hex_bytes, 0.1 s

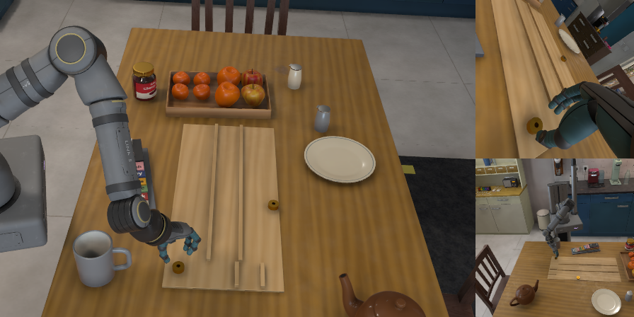R -78 965 827, 0 100 0, 82 0 57, 38, tips 13 14 104, 20 65 105, 5 65 105. Base. Camera 1027, 3 64 77, 100 -5 0

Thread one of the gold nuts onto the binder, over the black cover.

80080081980080080086A800800800800800800800800800800800800
